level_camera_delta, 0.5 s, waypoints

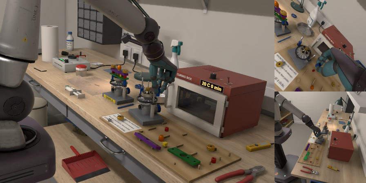R 93 299 961, 0 100 0, 64 0 77, 5, tips 15 37 124, 24 56 126, 7 57 125, -10 42 58, -22 41 53. Base. Camera 456, 2 31 95, 100 -7 0

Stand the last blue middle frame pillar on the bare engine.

R489458539500531499495t501506498i499496499m500497499r500500500l501499501
